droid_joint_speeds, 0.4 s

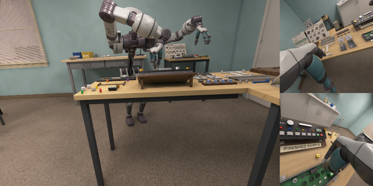R joints 150 12 -117 104 -91 99 -29, 707 5 861, 2 -5 -100, 40 -92 5, 2, tips 21 40 153, 24 71 155, 9 54 80. L joints 107 110 -54 121 95 -66 16, 520 573 1019, 0 0 -100, -100 0 0, 119, tips 22 14 152, 30 -130 154, 6 -130 154. Torso joints 271. Base. Camera 1595 -401 969, -91 27 -31, 30 95 -5

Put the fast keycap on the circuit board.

[0.00, 0.01, -0.02, 0.46, -0.72, -0.54, -0.75, 1.00, 0.002, 0.001, 0.002, 0.000, 0.000, 0.000, 0.000, 0.003, -0.003, 0.00, -0.01, -0.01, 0.00, -0.01, 0.00, 0.00, 0.00, 0.000, 0.000, 0.000, 0.000, 0.000, 0.000, 0.000, 0.000, 0.000, 0.002, 0.000, 0.000, 0.000]
